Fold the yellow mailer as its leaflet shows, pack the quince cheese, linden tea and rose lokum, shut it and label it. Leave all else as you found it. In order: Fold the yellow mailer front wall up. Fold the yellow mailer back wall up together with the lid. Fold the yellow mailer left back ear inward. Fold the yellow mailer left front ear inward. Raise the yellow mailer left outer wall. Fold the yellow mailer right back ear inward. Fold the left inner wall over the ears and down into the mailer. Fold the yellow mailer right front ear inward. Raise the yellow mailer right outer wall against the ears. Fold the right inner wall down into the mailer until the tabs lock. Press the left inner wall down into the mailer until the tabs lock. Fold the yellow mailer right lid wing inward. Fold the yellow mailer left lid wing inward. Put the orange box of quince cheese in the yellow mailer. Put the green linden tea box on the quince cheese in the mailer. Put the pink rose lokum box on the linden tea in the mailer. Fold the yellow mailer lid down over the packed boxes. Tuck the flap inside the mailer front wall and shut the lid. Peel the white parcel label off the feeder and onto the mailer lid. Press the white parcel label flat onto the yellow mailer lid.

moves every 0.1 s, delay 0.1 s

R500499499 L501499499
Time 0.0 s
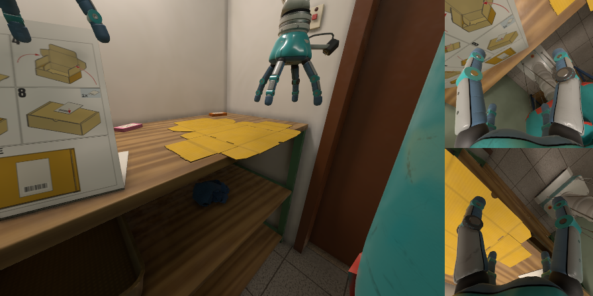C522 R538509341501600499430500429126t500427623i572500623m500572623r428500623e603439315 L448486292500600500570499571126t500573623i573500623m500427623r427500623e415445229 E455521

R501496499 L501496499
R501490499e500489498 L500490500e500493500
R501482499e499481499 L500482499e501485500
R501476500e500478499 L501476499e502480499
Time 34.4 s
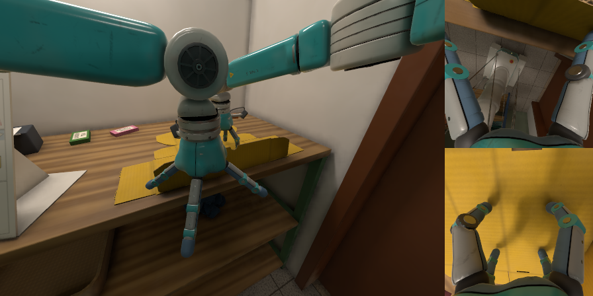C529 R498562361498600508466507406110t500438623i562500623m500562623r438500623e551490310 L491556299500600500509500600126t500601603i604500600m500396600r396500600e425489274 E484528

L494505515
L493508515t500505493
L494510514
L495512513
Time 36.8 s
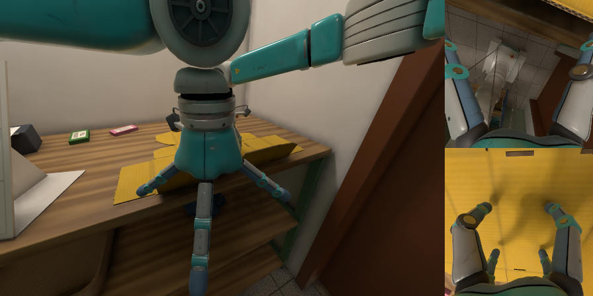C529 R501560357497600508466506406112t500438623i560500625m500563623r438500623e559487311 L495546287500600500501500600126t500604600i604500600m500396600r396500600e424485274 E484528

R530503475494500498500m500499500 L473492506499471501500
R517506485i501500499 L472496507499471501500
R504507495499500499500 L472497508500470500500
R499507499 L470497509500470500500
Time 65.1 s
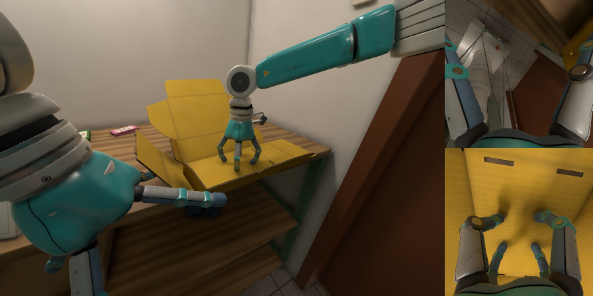C529 R513563340501600500484500401066t500461623i541500623m500540623r460500623e575485313 L478549276531594516477491597126t500604600i604500600m500396600r396500600e391495259 E484528

L522490511504500493500t500503496
L523493512504500493500
L523495513504501493500
Ri513500502 L523498512504501493500
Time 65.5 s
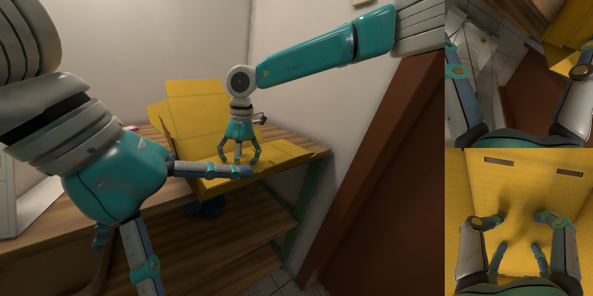C529 R513563340501600500484500401066t500461623i541500623m500540623r460500623e575485313 L488545281541589522475488596126t500605599i604500600m500396600r396500600e396497261 E484528

Ri513500503 L523500512504500493500
L521501511503500494500
L515501508502501496500
Rr499500500 L495499498499501502500
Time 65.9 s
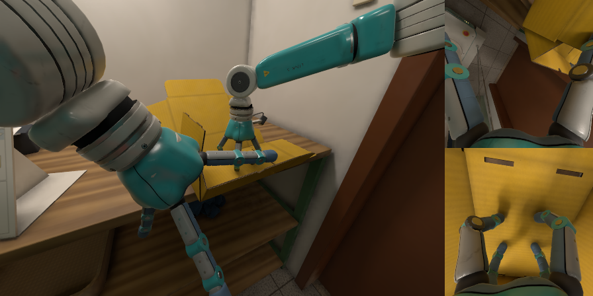C529 R513563340501600500484500401065t500461623i540500623m500539623r460500623e575485313 L497545286549584526474486596126t500605599i604500600m500396600r396500600e400501262 E484528

Rm500496499 L474498487496500508500
Rm500497499 L464501481494500512500e481487493
L464506481493501512500
Rm500502500 L467511480493501511500
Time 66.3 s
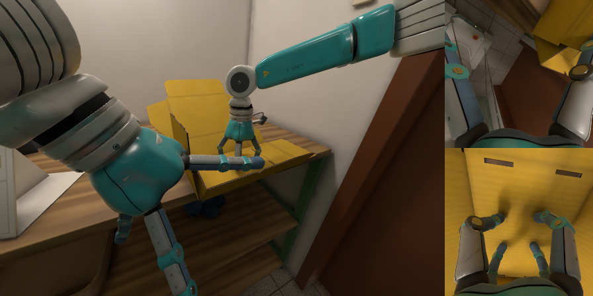C529 R513563340501600500484500401062t500461623i540500623m500536623r460500623e575485313 L488545282541588522476487596126t500605599i604500600m500396600r396500600e395497261 E484528

Rm500504500 L472513479491501510500
Ri514500502 L483509473488501506500t500501499
R504515497 L494503470486502501500t500500499
Rr501500500 L499500480490502500500t500500499
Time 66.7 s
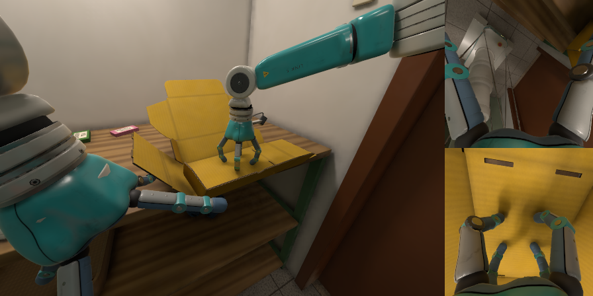C529 R513563340502600500484501401064t500461623i540500623m500538623r460500623e575485313 L476550271529595509478498598126t500605599i604500600m500396600r396500600e389495257 E484528

Lt500500499
hold
Rm500500501 Lt500503496
hold
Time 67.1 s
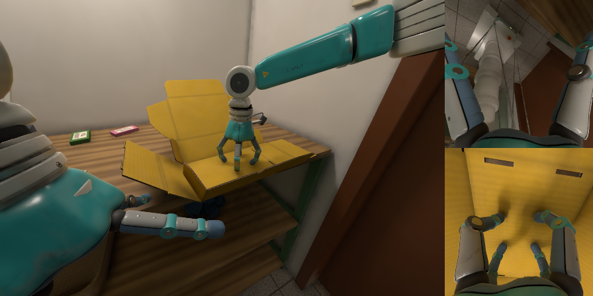C529 R513563340502600500484501401065t500461623i540500623m500539623r460500623e574485313 L476551265529596500480506598126t500602602i604500600m500396600r396500600e389495257 E484528

Ri513500502
R503509496499502502500 L501491499t500496503i492500508m500508508r508500508
R501499495499504502500r501500501 L502476496t500491507i488500510m500512510r512500510
R493494491499511502500 L501465497500498501500t500492506
R483494488500521502500 L496462500498496502500i493500505m500508505r508500505
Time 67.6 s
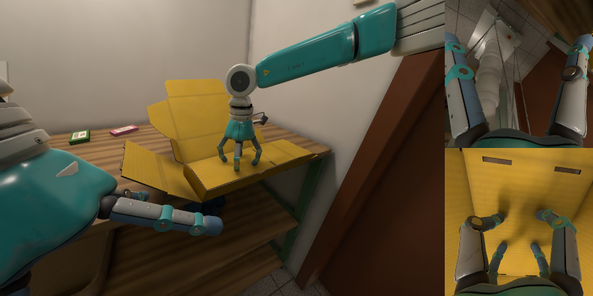C529 R513562339501600499479499402065t500461623i548500625m500539623r460500623e575484312 L476544264529596500479506598126t500592612i596500609m500404609r404500609e389492257 E484528

R476496486500527501500i493500499 L487469509496492503500i490500506m500510506r510500506
R474498485500529500500i489500498r500500499 L476478520495487505500t500503495i489500508m500512508r512500508
R474499485500529500500i489500498 L470484527494484507500t500496502i490500507m500512508r512500508
R475499486500529500500 L468486529494483507500t500493505i488500507m500512507r512500507
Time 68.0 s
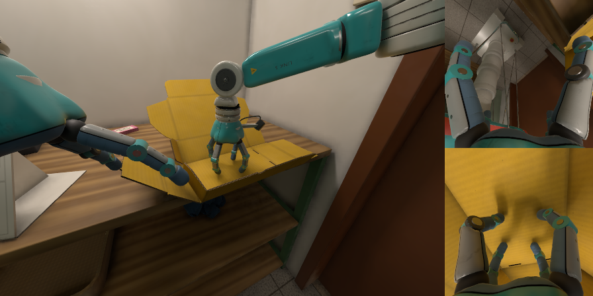C529 R501561332500600499438499421065t500461623i543500624m500539623r461500623e567485312 L466531272522597498461511591126t500592610i583500617m500418617r418500617e385480256 E484528

R475499486500529500500 L468486529494482507500t500487509i486500506m500511506r511500506
R475498485499528500500i498500500 L468486529495482508500t500487509i486500505m500511504r511500504
R481502488499522500500i499500500 L476489522496487507500t500487508i490500503m500510503r510500503
R491509494500511500500 L489494510t500489505i494500501m500507501r507500501
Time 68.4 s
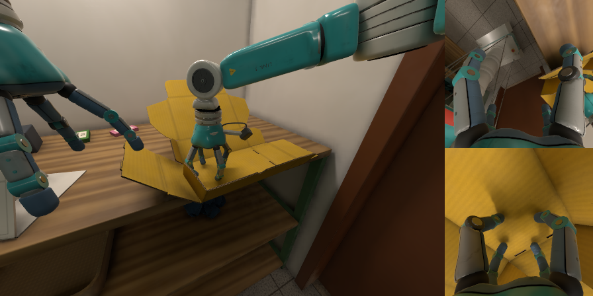C529 R491562326500600499413499452065t500461623i540500623m500539623r461500623e559487311 L453526284513599494439513578126t500578621i569500623m500430623r430500623e382474254 E484528

R495510497 L498498501500499501500t500489502m500504500r504500500
R490506495500501500500 Lt500493501i499500500m500501500r501500500
R481506492500502500500t500501501m500501500r499500501 Lt500497501i488500502m500512502r512500502
R476506490499502501500m500502500 Lt500501500i499500500m500501500r501500500
